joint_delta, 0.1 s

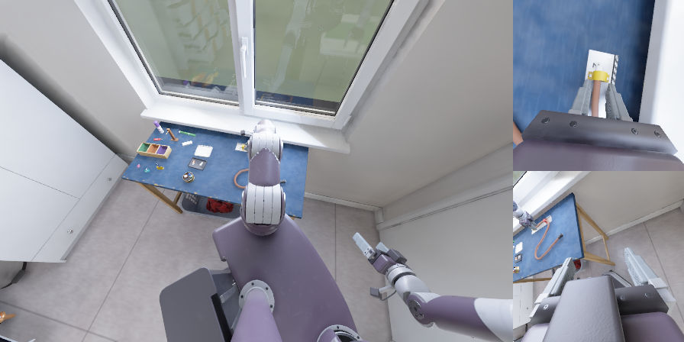R joints 3 24 36 123 -64 -50 21, 373 -53 240, 33 67 -67, 68 -66 -32, 94. L joints 59 80 33 25 135 -41 115, 243 700 26, -32 37 -87, 66 75 8, 29. Torso joints 843. Camera -27 62 903, 23 44 -87, 88 -47 0

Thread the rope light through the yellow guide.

R500500500500499500501500 L492497502501502493510500
